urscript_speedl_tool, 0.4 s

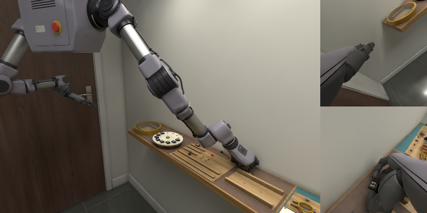R 372 472 688, 16 93 34, 83 5 -55, 16, tips 16 25 108, 23 68 110, 5 43 74, -11 40 66, -27 38 59. L -530 358 1118, 0 100 0, -83 1 -56, 29, tips 56 -104 75, 30 -143 96, 5 -153 102, -20 -145 97, -44 -123 85. Base. Camera 466, 0 28 96, 100 0 0

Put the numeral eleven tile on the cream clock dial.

speedl(in_tool([0.000, 0.000, 0.000, 0.00, 0.00, 0.00]), a=5) # right
rq_move(228) # right
set_thumb([-0.001, 0.012, 0.000]) # right
set_index([-0.001, -0.015, 0.000]) # right
set_middle([0.000, 0.000, 0.000]) # right
set_ring([0.000, 0.000, 0.000]) # right
set_little([0.000, 0.000, 0.000]) # right
speedl(in_tool([0.000, 0.000, 0.000, 0.00, 0.00, 0.00]), a=5) # left
rq_move(178) # left
set_thumb([0.000, 0.000, 0.000]) # left
set_index([0.000, 0.000, 0.000]) # left
set_middle([0.000, 0.000, 0.000]) # left
set_ring([0.000, 0.000, 0.000]) # left
set_little([0.000, 0.000, 0.000]) # left
set_base([0.000, 0.000, 0.000])
